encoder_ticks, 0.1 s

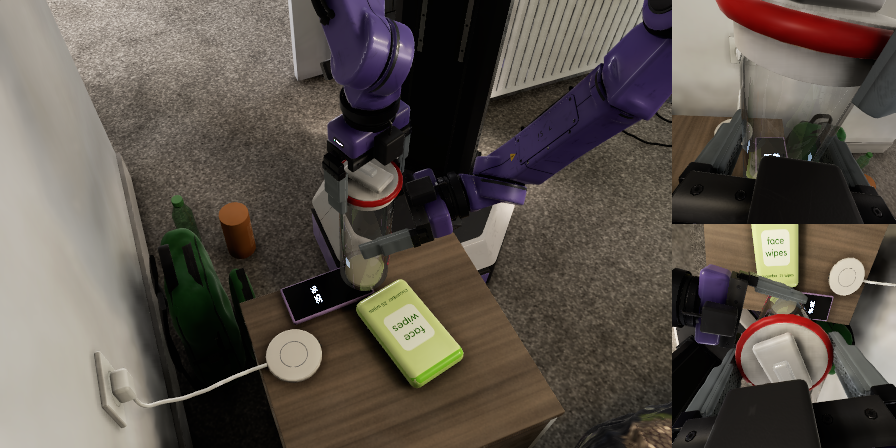R joints 126 -13 37 83 135 58 153, 480 49 282, 0 0 -100, 91 -42 0, 94. L joints 96 23 22 106 -83 64 -36, 483 46 185, 56 -79 -26, -82 -57 0, 77. Torso joints 646. Camera 971 233 888, -54 -26 -80, -41 91 -2
3486,1897,2474,2991,3583,2710,3788,94,3145,2307,2299,3250,1108,2781,1635,77,646

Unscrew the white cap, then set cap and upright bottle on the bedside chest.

3485,1896,2474,2990,3583,2710,3788,54,3145,2308,2299,3251,1107,2782,1635,68,646
